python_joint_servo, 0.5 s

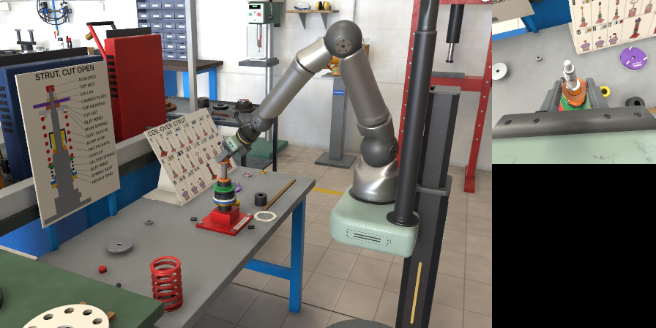R joints -65 24 -53 130 29 -6 2, 549 95 975, 70 -12 -71, -16 -99 0, 40. Torso joints 502. Base. Camera -172 1387 1483, 41 -84 -34, -90 -44 -1
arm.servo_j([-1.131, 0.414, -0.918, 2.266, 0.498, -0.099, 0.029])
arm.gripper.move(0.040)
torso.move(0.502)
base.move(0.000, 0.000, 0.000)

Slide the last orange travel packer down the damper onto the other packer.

arm.servo_j([-0.871, 0.503, -0.615, 2.292, 0.423, -0.280, 0.133])
arm.gripper.move(0.000)
